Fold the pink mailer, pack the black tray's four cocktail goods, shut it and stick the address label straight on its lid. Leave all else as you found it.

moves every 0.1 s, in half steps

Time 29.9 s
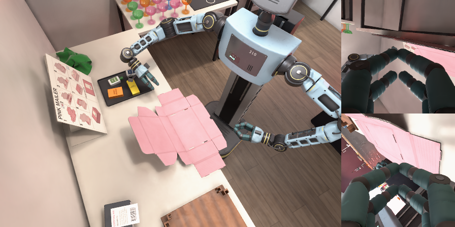C560 R484739434567550445502573569000t519495630i519508631m481507630r481494630e503705511 L596758375413521545457512411000t519506632i519493632m481492631r481508631e686682349

Lt500498499i500504498m500501500r500499500 B486531435
Lt500495498i500509496m500504498r500496498 B486531434
B488527440
Lm500504498 B491521453
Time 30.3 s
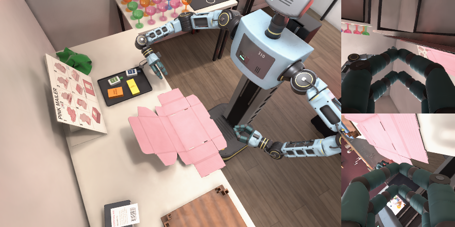C560 R495739452556550434514572567000t519495630i519508631m481507630r481494630e528705525 L594758374423521560441512420000t519506632i519493632m481493631r481507630e677682332

Li500508497 B494513470
Li500507497
Lt500496498
hold
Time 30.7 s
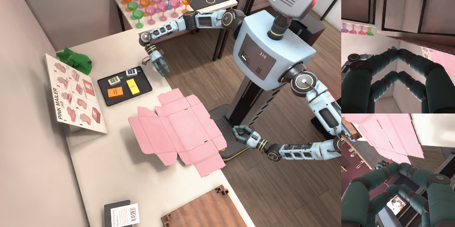C560 R497739456554550432517572567000t519495630i519508631m481507630r481494630e535705528 L593758374425521563438512422000t519506632i519493632m481493631r481507630e674682328

hold
Li500506497
Lt500497498
hold
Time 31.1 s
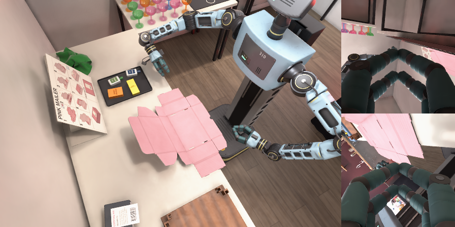C560 R497739456554550432517572567000t519495630i519508631m481507630r481494630e535705528 L593758374425521563438512422000t519506631i519493632m481493631r481507630e674682328

hold
hold
R512496468513498526500t500501500i500498499m500498499r500501499 L486518516510500511500i500505497
R524494434525494551500t500487503i500511502m500511502r500488502 L472536533520500523500
R534492406536492571500t500470503i500531502m500531502r500468502 L460554545529500533500
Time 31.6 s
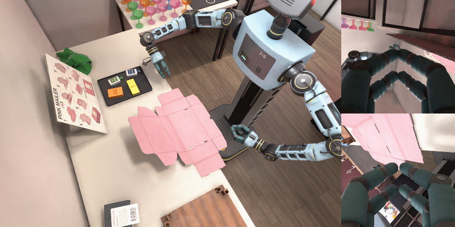C560 R498739452550559436509570571001t519493631i519510631m481508631r481492631e535704529 L592760376424515564438513423000t519506631i519494631m481493631r481507630e670687326

R538490392537492578500t500461501i500540501m500540501r500460501 L455560550532500536500t500497499
R539490390538492581500t500468498i500532499m500532499r500468499 L453560551533500539500i500505498
R539490390537490583500i500518498 L452560553534500537500t500498499
R539490390537490583500i500507498 L453558555534500537500
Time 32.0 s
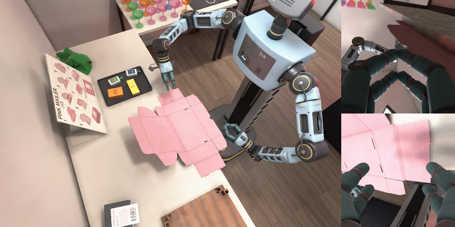C560 R504739433517589457475546585080t519452631i519548632m481547632r481453632e531702525 L583770384425484564434513426000t519506631i519493631m481493631r481507630e653707329

R540492388537492583500t500498499 L454556554532500536500
R541498382535492582500 L467540540523498526500
R541504376532494578500t500501500 L482522525i500504498
R541514371524494568500i500499500
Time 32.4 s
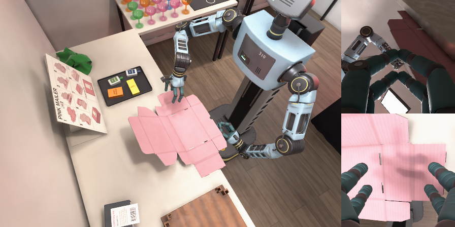C560 R509740415478595476458513590082t519451631i519549631m481548631r481452631e524706506 L578776390429465561432513428000t519506631i519493631m481493631r481507630e641724341

R542526370515496553500
R539540375508498536500e502506365
R534548386500498524500
R523538420
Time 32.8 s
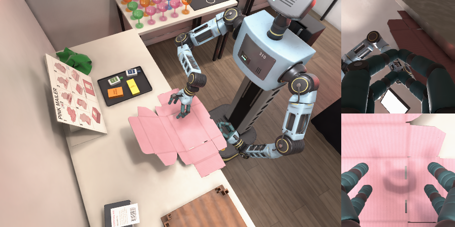C560 R514746395459589480455500589080t519452631i519548631m481548631r481452631e524708483 L578776390428465561432513428000t519506631i519493631m481493631r481507630e641724341

R514524456
hold
hold
Lt500498499
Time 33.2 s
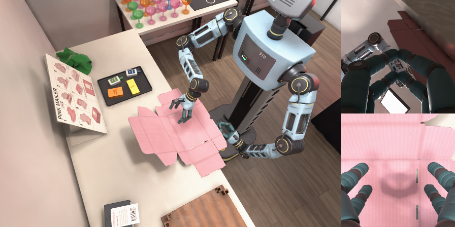C560 R515748391458588479455500589080t519452631i519548631m481548631r481452631e525709478 L578776390428466561432513428000t519506631i519493631m481493631r481507630e641724341

hold
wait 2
R498500504
hold
Lt500499499
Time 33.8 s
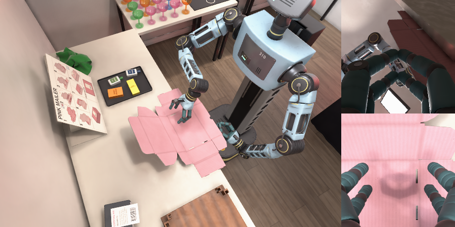C560 R515748392458588479455500589080t519452631i519548631m481548631r481452631e525709478 L578776390428466561432513428000t519506631i519493631m481493631r481507630e641724341

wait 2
Lt500498499i500503498
hold
R501520503 L488500501
R501558503 L467502500
R501578503 L448504498
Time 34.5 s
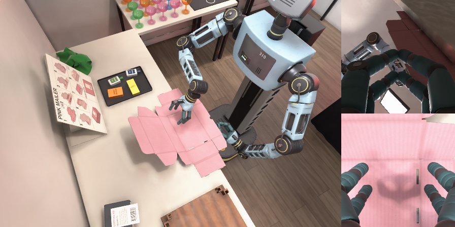C560 R515752392458588479455500589080t519452631i519548631m481548631r481452631e525710478 L575776390428465561432513428000t519507630i519493630m481493631r481507630e641725342

R501570503 L435506497
R501550503 L431508497e453512520
R504534502 L431508497
R503524503 L449496501511506485500
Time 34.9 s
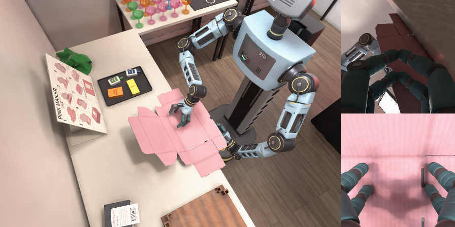C560 R515760392458588479455500589080t519452631i519548631m481549631r481452631e527712479 L566778390429465561432513428000t519507630i519493630m481493631r481507630e634727345

R501520503m500499500 L479474508533518462500
L503454512544524441500i500504499
R501520503 L515442511545524430500e534424421
Rr500500501 L513434506538520427500e537410418
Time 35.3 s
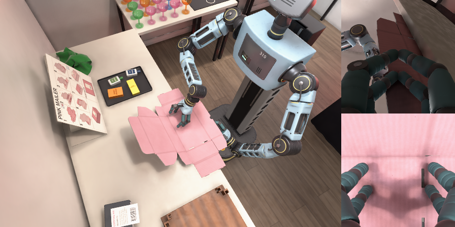C560 R515760392458588479455500589080t519452631i519548631m481549630r481452631e527712479 L564771391426474563434548442000t519507630i519494631m481494630r481507630e635721339

L506428501531516426500e540400422
Rm500498501 L495424496527510427500e542396431
L486422492522506427500
Rm500498502 L476424489520502428500
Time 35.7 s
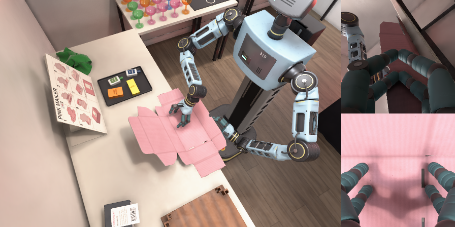C560 R515760391458588479455500589080t519452631i519548631m481549630r481452631e527713479 L564761391423496564457578454000t519507630i519494631m481496630r481508631e641705327

Rm500497502 L468428488517500429500
L459438484517498429500
L449448481516498426500
L442460478515496423500m500501499r500495498
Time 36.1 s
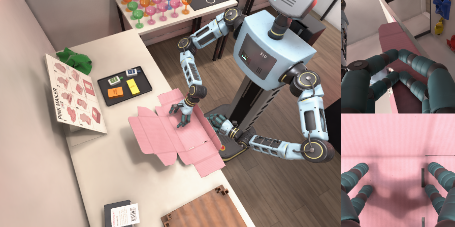C560 R515760391458588479455500589080t519452631i519548631m481549631r481452631e527712479 L558753388427521565493592462000t519507630i519494631m481495630r481509631e645691322

L438474476512496420500e436406486
Rm500496501 L438486476509494423500e412404495
L443496476508492429500e403402506
L451504478505490441500e408416513
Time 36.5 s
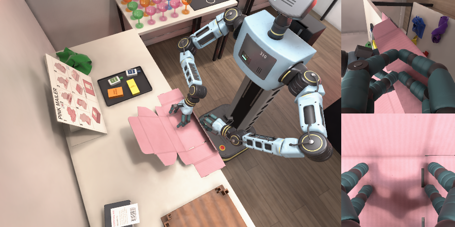C560 R515760392458588479455500589080t519452631i519548631m481549631r481452631e527712479 L550751385438544565532590469000t519507630i519494631m481494630r481507630e634677321

L460508482504490453500e425434516
L471506487502492468500e442456517
L483504490500496480500e466474511
L498500499499500502500m500503499e511508496
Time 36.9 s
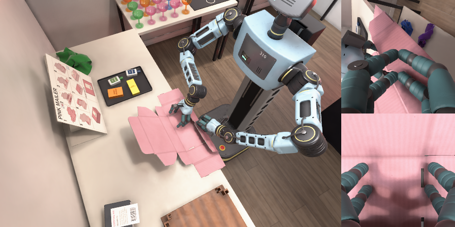C560 R515760392458588479455500589080t519452631i519548631m481548631r481451631e527712479 L546752383444553564548583472000t519507630i519494631m481493630r481506630e624669323

Re503504503 L516496507496506529500e563554483
L536494517492508556500
Rm500496502r500501501 L552496521489510576500
L559504520487508586500
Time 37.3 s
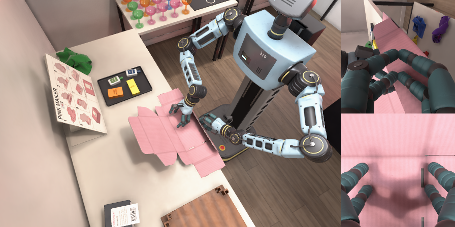C560 R515760392458588479455500589080t519452631i519548631m481549631r481452631e527712479 L551751387435538565522592468000t519507630i519494631m481493630r481506630e637681320

L561516517484504587500i500503498
Rm500495501 L560528514482502582500
L558538513483500571500
L558538498482504545500
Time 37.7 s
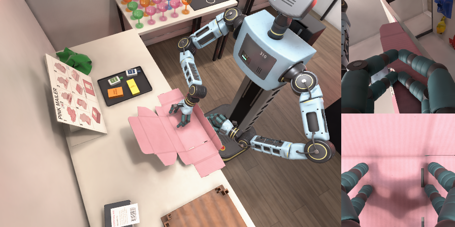C560 R515760392458588479455500589080t519452631i519548631m481549631r481452631e527712479 L560754389425513565482590460000t519507630i519493630m481493630r481506630e653697325

L564524465480510504500
L568506432476514467500
Rm500495501 L571492407471516443500
Rr500501500 L570486395470514431500
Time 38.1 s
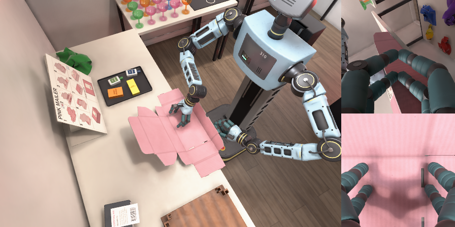C560 R515760392458588479455500589080t519452631i519548631m481549631r481452631e527712479 L572756380434532568490586450000t519507630i519493630m481493630r481506630e660689324

L568484390470512427500
L556488402473508435500
L536496431480504453500
Rm500494501
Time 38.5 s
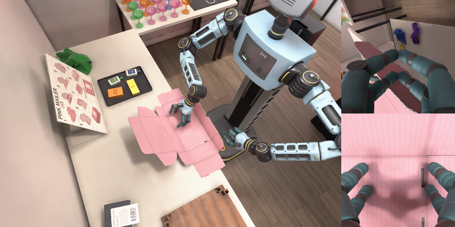C560 R515760392458588479455500589080t519452631i519548631m481549631r481452631e527712479 L581754366451559565513578439000t519507630i519493630m481493630r481506630e670679325

hold
Rr500501501
Li500504499
hold
Rm500494501
hold
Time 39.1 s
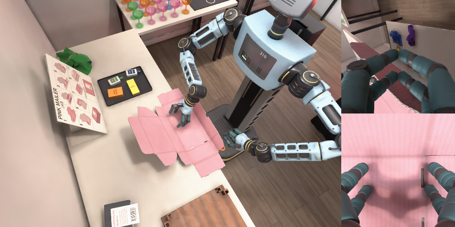C560 R515760392458588479455500589080t519452631i519548631m481549631r481452631e527712479 L581755364453561564516577438000t519507630i519494631m481493630r481506630e670679326

hold
L497500501
Rm500493501
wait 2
Rr500502501 L501514474493500486500
L502526448489502475500r500497499
L481530436487504474500
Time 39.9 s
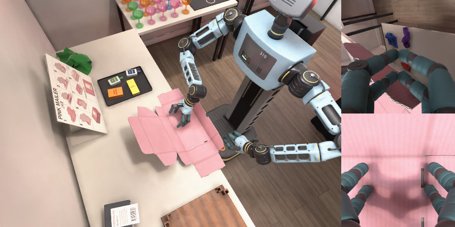C560 R515760392458588479455500589080t519452631i519548631m481548631r481451631e527712479 L581757360458566562521573435000t519507630i519494631m481493630r481507630e669679325

L456524443491508481500
Rm500493502 L430514455496510489500
L418508467498510495500
L410504476498508499500
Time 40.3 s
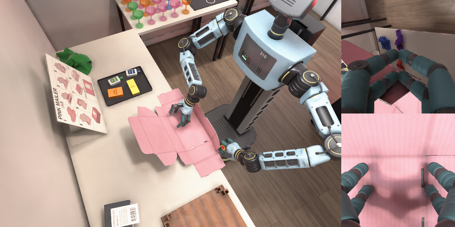C560 R515760392458588479455500589080t519452631i519548631m481549631r481452631e527712479 L572760352466570563522571433000t519507630i519494631m481493630r481507630e656679321

L407504486
Rr500502501 L406502494
L407502502
Rm500492501 L409502511m500503499
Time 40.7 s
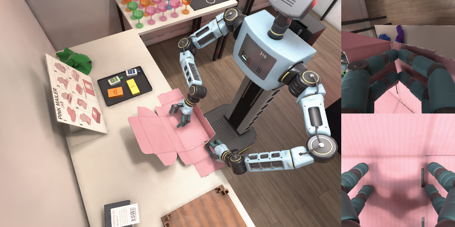C560 R515760392458588479455500589080t519452631i519548631m481549631r481452631e527712479 L557760351467570563520570432000t519507630i519494631m481494630r481507630e642681320

L411500521
L424500540
Rm500492501 L442498559
L473494573
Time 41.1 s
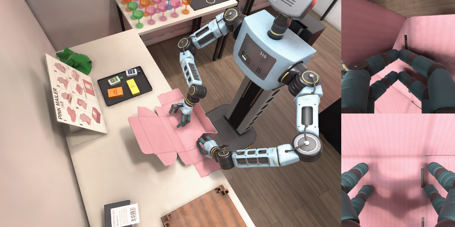C560 R515760392458588479455500589080t519452631i519548631m481548631r481452631e527712479 L547760356467571563520570432000t519507630i519494630m481494630r481507630e630682322

L502492578
L523496574i500503499
L531502567
Rr500503501 L525504547i500502498
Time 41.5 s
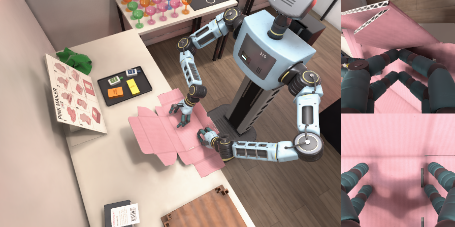C560 R515760392458588479455500589080t519452631i519548631m481548631r481451631e527712479 L549760369466571562521570431000t519507630i519494631m481494630r481507630e630680321

Rm500492501
hold
L498502499t500496499i500506498m500505498r500495498
L483502470t500493497i500510496m500510496r500490496
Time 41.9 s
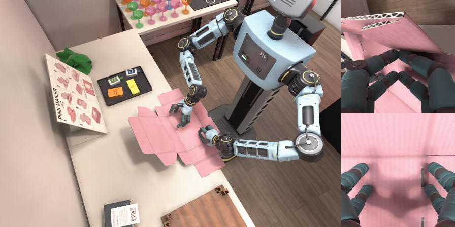C560 R515760392458588479455500589080t519452631i519548631m481548631r481451631e527712479 L550760370466571562520570432000t518506630i519494630m481494630r481506630e631680321

Rr500503501 L465502436t500492497i500512495m500511495r500489495
Rr500504501 L469500400t500500499i500503499m500503499r500497499
L480498379501496498500i500502499m500502499r500498499
L499492368503478497500
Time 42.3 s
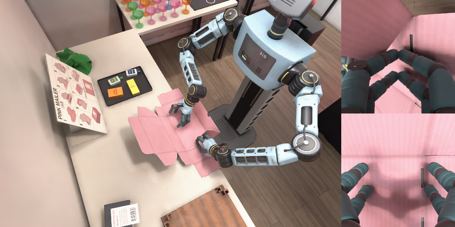C560 R515760392458588479455500589080t519452631i519548631m481548631r481451631e527712479 L546760358467571563521570432000t518507630i519494630m481494630r481507630e630682322

L509488359506458492500
L515484357509436489500
L508484357511424485500
Rm500491502 L481488368513418486500t500503501i500497501m500502501r500498501
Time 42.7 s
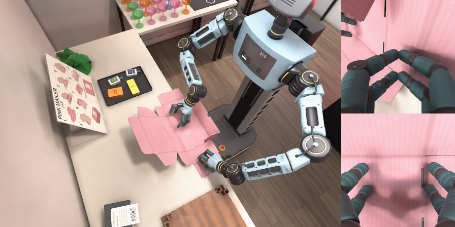C560 R515760392458588479455500589080t519452631i519548631m481548631r481452631e527712479 L547758335454570554542571444000t518507630i519494630m481494630r481507630e637682321

Rr500504501 L447492381512418488500
L411498400511424490500t500502501i500498501
L390502419510432492500i500500501
R501520503500500500500 L378506444507448494500t500499500i500501500r500497499
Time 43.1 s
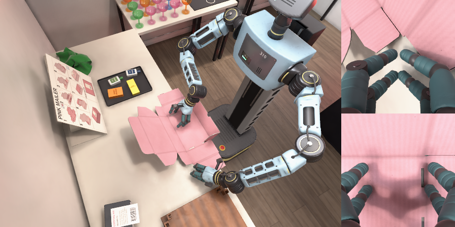C560 R515760392458588479455500589080t519452631i519548631m481549631r481452631e527712479 L534757316438570535566571475002t518510631i519492631m481493632r481507632e632682321

L377508470506468496500t500498500i500502500
Rr500504501 L389512507503492499500t500500499i500502498m500506497r500494497
L408512537500514500500t500497498i500507496m500511495r500489495
Rm500490501 L443512562500528500500t500494496i500511494m500516492r500484492
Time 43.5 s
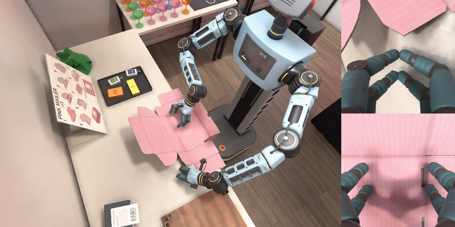C560 R515760392458588479455500589080t519452631i519548631m481549631r481452631e527712479 L517759316438571534568570479000t518508630i519495629m481494631r481506631e615687327

L480508572498536499500t500493497i500511495
L522506567500540500500t500499500i500501500m500506497r500494497
L554502560499544502500t500500501e523488484
L573502553500546500500
